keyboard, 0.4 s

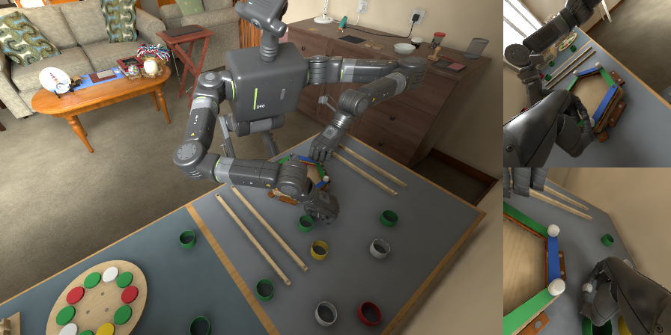R 194 638 420, 0 100 0, 100 0 -2, 5, tips 18 32 106, 18 60 108, 7 45 62, -10 43 56, -22 42 51. L 221 590 629, -1 100 -2, 78 2 63, 0, tips 17 -38 104, 20 -51 105, 6 -43 74, -10 -40 66, -21 -39 60. Base. Camera 637, -2 70 71, 100 3 0

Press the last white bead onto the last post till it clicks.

R> f1 s1 x5 L> r15 s3 k1 thumb 0 1 -1 index 0 1 -2 middle 0 0 -3 ring 0 0 -3 little 1 0 -4
